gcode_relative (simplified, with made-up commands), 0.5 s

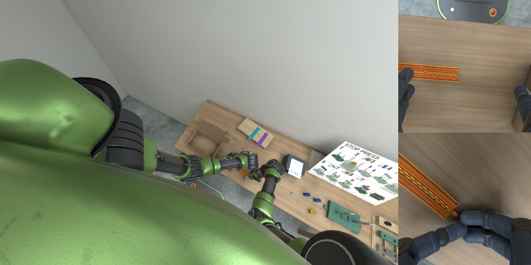R 370 -225 0, 0 0 -100, 71 -70 0, 0, tips 0 -6 128, 12 4 130, -12 4 129. L 376 -55 50, 0 3 -100, 3 100 3, 126, tips 0 75 145, 12 -74 147, -12 -74 146. Base. Camera 87 28 981, 38 21 -90, 48 -88 0

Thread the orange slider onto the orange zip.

T1 G91 G1 X0.0 Y0.0 Z0.0 A0.0 B0.0 C0.0 S59.1
T1 M100 (thumb) 0.0 -42.3 18.1
T1 M100 (index) 0.0 46.3 18.1
T1 M100 (middle) 0.0 43.5 17.9
